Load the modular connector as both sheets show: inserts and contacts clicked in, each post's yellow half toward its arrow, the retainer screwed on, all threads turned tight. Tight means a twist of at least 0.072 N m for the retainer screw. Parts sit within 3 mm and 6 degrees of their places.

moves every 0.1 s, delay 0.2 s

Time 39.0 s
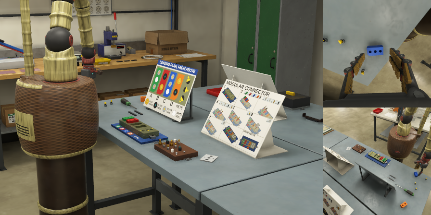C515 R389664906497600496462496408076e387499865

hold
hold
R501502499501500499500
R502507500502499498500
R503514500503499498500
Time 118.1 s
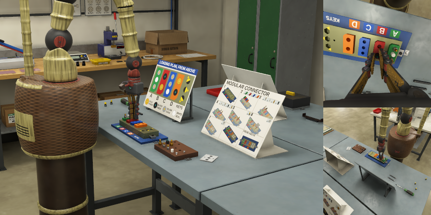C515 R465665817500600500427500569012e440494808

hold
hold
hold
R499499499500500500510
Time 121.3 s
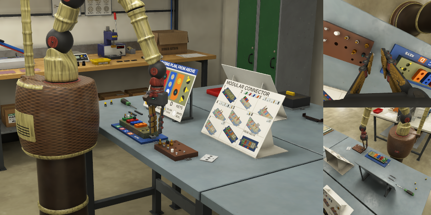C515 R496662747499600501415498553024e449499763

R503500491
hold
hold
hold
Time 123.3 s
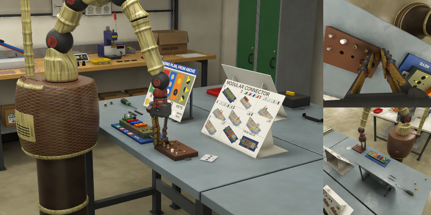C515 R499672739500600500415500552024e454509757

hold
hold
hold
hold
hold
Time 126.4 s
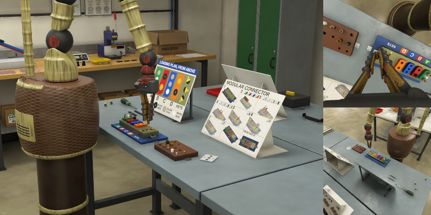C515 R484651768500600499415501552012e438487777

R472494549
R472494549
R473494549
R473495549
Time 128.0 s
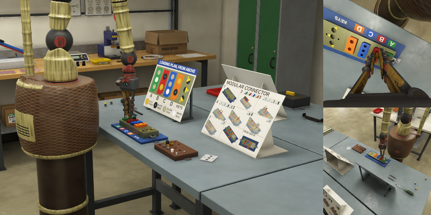C515 R458659813500600500415500552012e433488805

R498503499
R499504499
R499504500
R499504500
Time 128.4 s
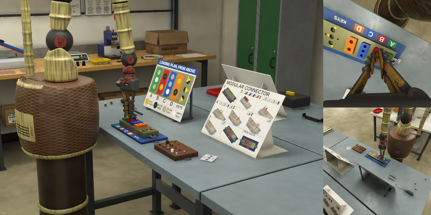C515 R458660813500600500415500552012e434489805

R498505500
R498505500
R498504500
R498504499
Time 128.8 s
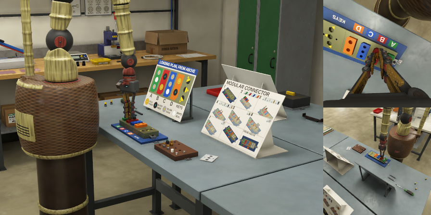C515 R459662813500600500415500552012e436491806

R498505499
R498505500
R498506500
R498508500
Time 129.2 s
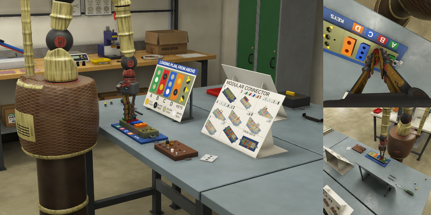C515 R459664813500600500415500552012e437493806

hold
hold
R499498500
R499498500500500500500
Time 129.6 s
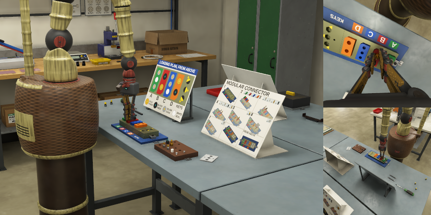C515 R459665813501600500415500552012e438493807

hold
hold
hold
hold
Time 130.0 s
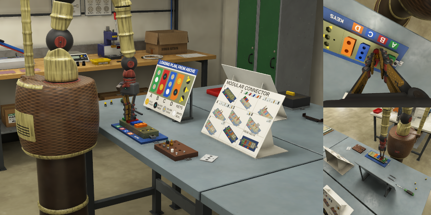C515 R459665813500600500415500552012e438493806

R498498500500500500510
R498498500500500500508
hold
hold
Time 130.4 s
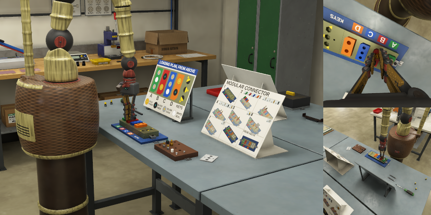C515 R459665813500600500415500552012e438493806

hold
hold
hold
hold
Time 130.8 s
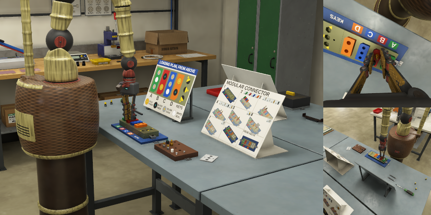C515 R458665813500600500415500552020e437493807

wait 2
R499493499
R498486499
R499477498500501500500
R501473495500502500500
R509474483500504500500
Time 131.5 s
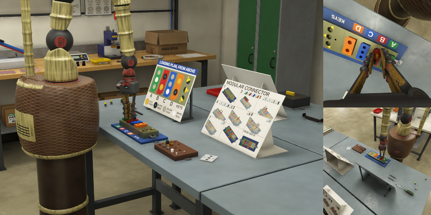C515 R459662813500600500415500552020e436491806

R516480468500505500500
R523490457500505500500
R526500452500505500500
R527506451499506501500
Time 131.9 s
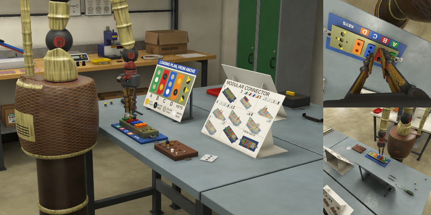C515 R462653807501600500417500556020e430484799

R527507451499506500500
R526506451499506500500
R524505450499506499500
R524505450498506499500
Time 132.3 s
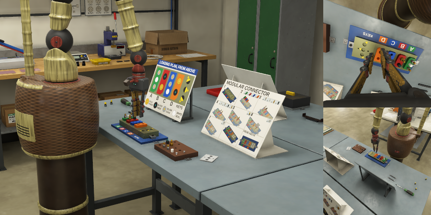C515 R474654787500600501422499563020e437487787

R525506451498506499500
R526506451498505500500
R526506451499505500500
R526506451499506499500
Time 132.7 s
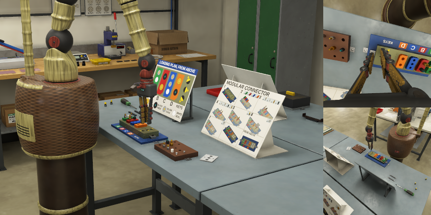C515 R484657767500600501428500569020e443492775

R525506451499506499500
R525505451499505500500
R525505451499505500500
R523505455499504499500
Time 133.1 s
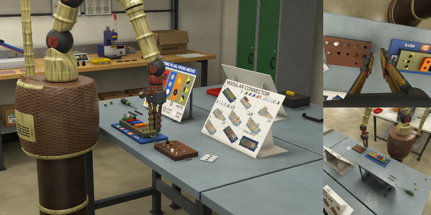C515 R495660747500600501433499575020e448498763

R520504461499503499500
R514502472499502499500
R508501483
R502500493499501500500
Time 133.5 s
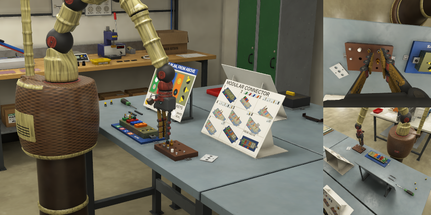C515 R506662729500600501438499578020e452506753

hold
hold
R499498500499500499500
hold
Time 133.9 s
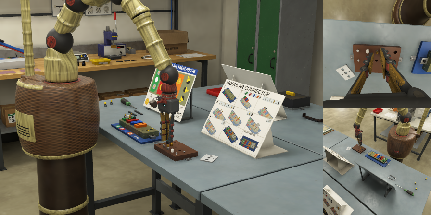C515 R508663724499600500439499579020e453508751

hold
R499503500
R499508500
R499515500
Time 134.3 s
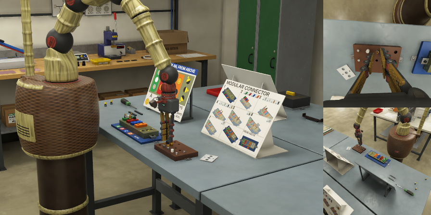C515 R508663724500600500439500579020e453507751

R499517499
R498516500
R498511500
R498505500
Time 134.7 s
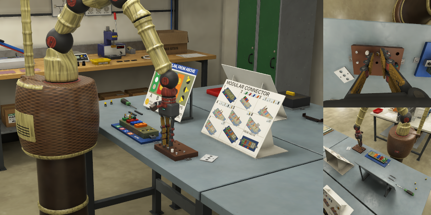C515 R509669724500600500439500579020e456512750

hold
hold
R499498500501500500480
hold
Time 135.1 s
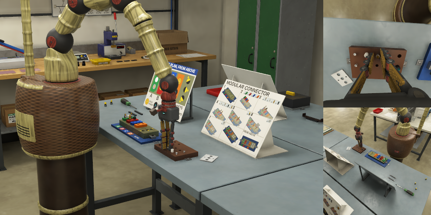C515 R508672724500600500439500579020e457514749

R499498500500500500500
hold
hold
hold
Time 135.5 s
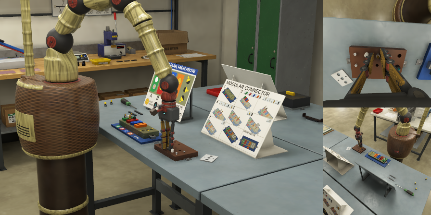C515 R509672724500600500439500579019e457514749

hold
hold
hold
hold
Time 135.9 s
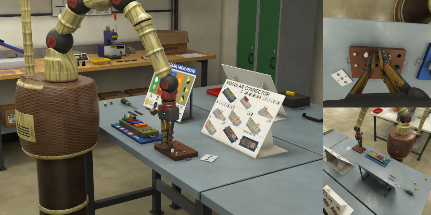C515 R508672724500600500439500579010e457514749

R499494500
R499489500
R499483500
R498478500
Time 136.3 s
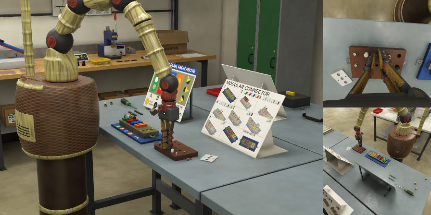C515 R508672724500600500439500579009e457514749

R496467504
R493460511
R486465527
R478478542
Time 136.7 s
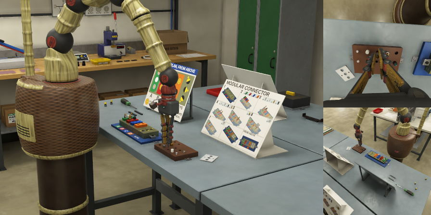C515 R508663725500600500439500579009e453507751

R474488551
R473492553
R473494553
R472495553
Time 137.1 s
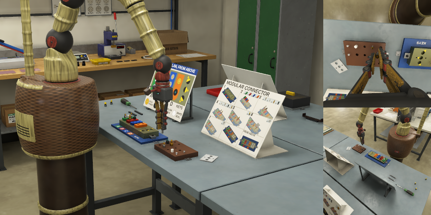C515 R501653739501600499439501579009e446496761

R473494553
R472494553
R473494553
R472494553
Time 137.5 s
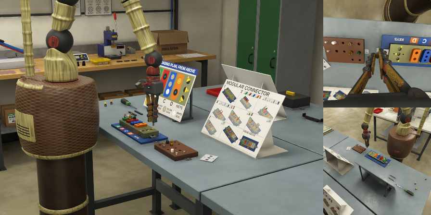C515 R490651761500600499439501579009e441489773

R472494553
R473494553
R473494553
R474498551
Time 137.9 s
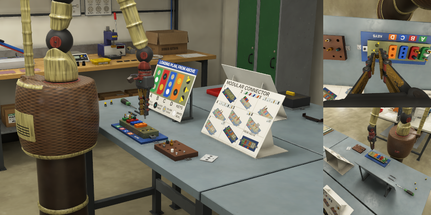C515 R479649783500600499439501579009e435484785

R479512538
R487527524
R494528510
R498520502
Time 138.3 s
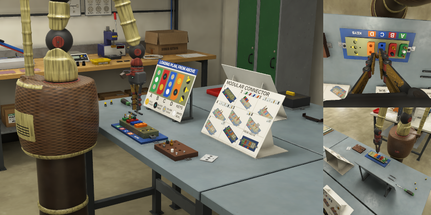C515 R469649803501600499439501579009e431483797

R500509499
hold
hold
hold
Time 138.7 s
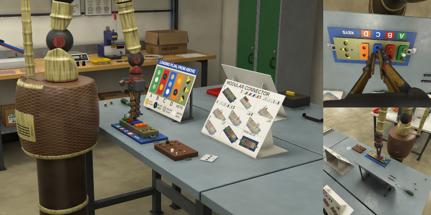C515 R468659805500600500439500579009e437489799

hold
R500501500
R500503500
R499504500
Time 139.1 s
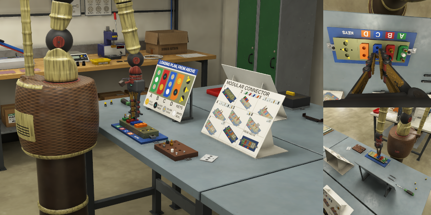C515 R467659805500600500439500579009e437489799

R499504500
R498504500
R498504500
R498505500
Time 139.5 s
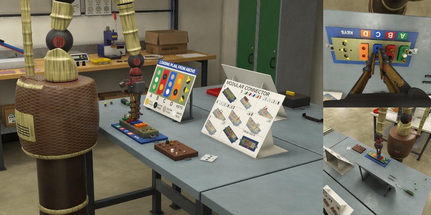C515 R468661805500600500439500579009e439491799

R498505500
R498504500
R498504500
R498504500
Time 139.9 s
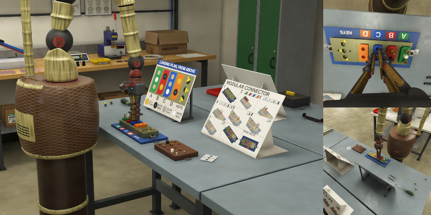C515 R468663805500600500439500579009e440493800

R498504500
R499507500
R499508500
R498508500
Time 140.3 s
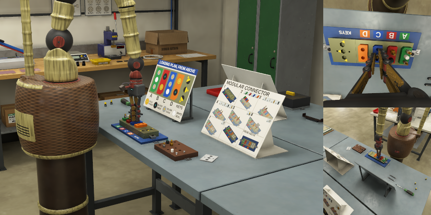C515 R468664805500600500439500579009e441494800

R499499500
hold
hold
hold
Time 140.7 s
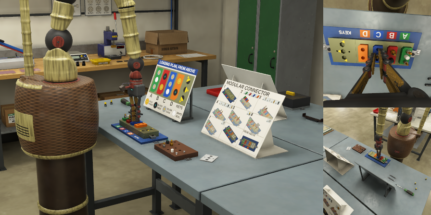C515 R468665805500600500439500579009e442494800

hold
hold
R498499500500500500510
R498499500500500500508
hold
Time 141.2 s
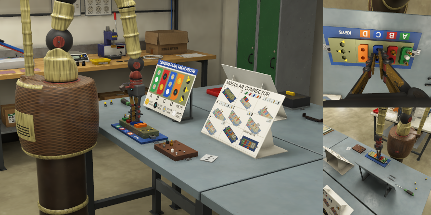C515 R468665805500600500439500579009e442494800

hold
hold
hold
hold
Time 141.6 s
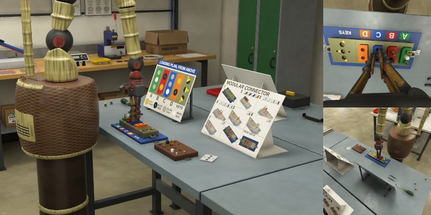C515 R468665805500600500439500579013e442494800

hold
R499492500
R499485500500500500504
R499476499500501500500
R500473495500503500500
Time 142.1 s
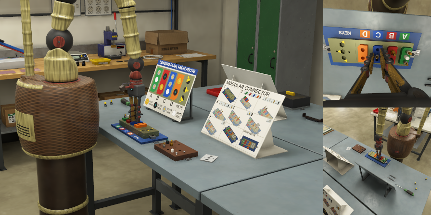C515 R468664805500600500439500579017e441494800

R509474481500505499500
R516482465500507500500
R521493453500507501500
R524503449499507501500
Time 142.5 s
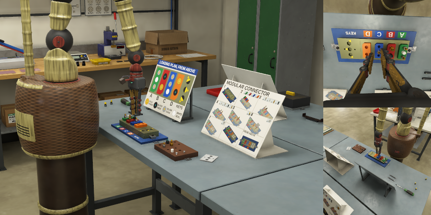C515 R469654802501600500442500581021e435486796

R524508448499507500500
R524508448499507499500
R523507448499508499500
R522507448499508500500
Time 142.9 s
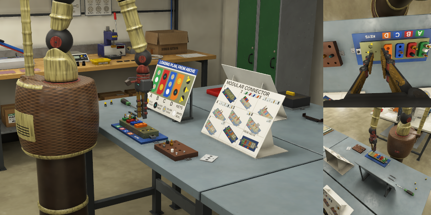C515 R479654783500600501450499587021e439488784

R523508448499507500500
R524508448499507499500
R524508448498507499500
R523507449498507500500
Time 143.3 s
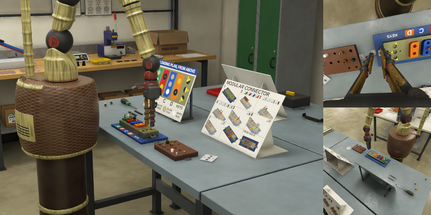C515 R489658761499600501460499592021e445494771

R521507453499506500500
R519506458499504499500
R513504469499503499500
R508501481
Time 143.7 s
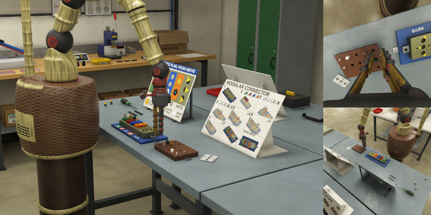C515 R499661741499600501469499595021e450501759

R502500492
hold
hold
hold
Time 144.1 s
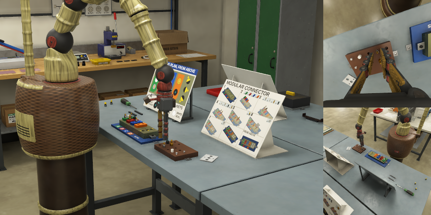C515 R504663731500600500471500596021e452505754

R499503500
R499508500
R498514501
R498517501
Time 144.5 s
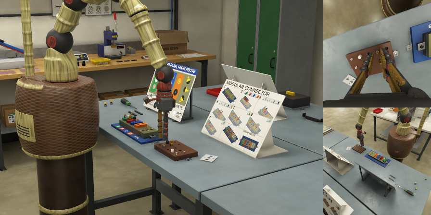C515 R504663731500600500471500596021e452505754

R498516501
R498511500
R499504500
hold
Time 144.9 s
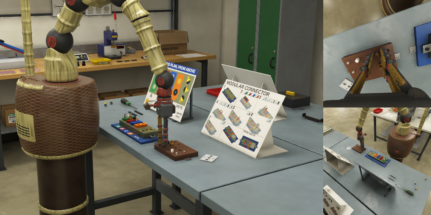C515 R503671732500600500471500596021e455510753

hold
hold
R499498500500501500479
hold
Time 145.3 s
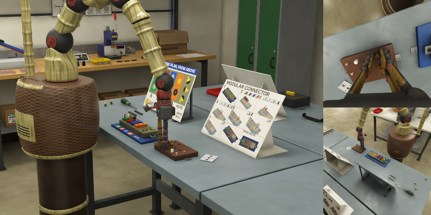C515 R503672732500600500471500596021e455511753

hold
hold
hold
hold
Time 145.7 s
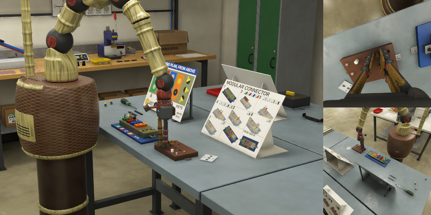C515 R504672732500600500472500596014e455512753

hold
hold
hold
hold
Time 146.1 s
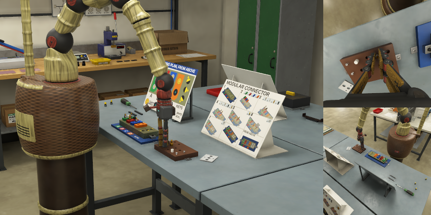C515 R504672732500600500472500596010e455512753

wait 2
R499494500
R499489500
R499483500
R498478500
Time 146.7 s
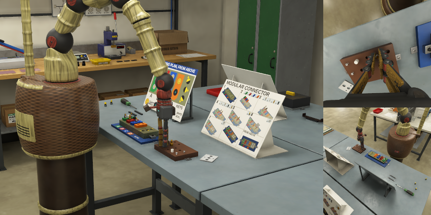C515 R504672732500600500472500596009e455511753

R497469503
R494463509
R489466524
R483476539
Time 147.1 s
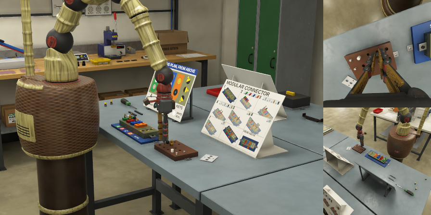C515 R503663732500600500472500596009e452505755

R479486548
R478491550
R478494550
R478495550
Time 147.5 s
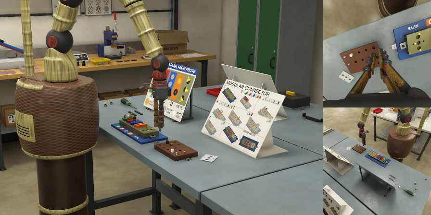C515 R498653746501600499472501596009e445494764

R478494550
R478493551
R477494551
R477494551
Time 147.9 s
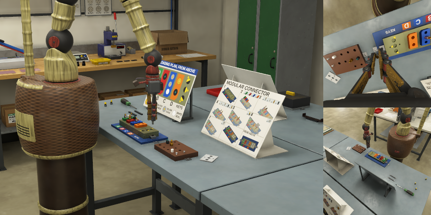C515 R489651767500600499472501596009e441489776

R478494550
R478494550501499500500
R478496550
R479500548
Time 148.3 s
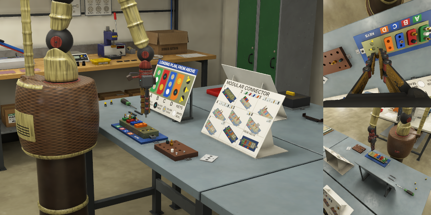C515 R480649788500600499472501596009e435484788

R485514534
R491528518
R496528506
R499518501
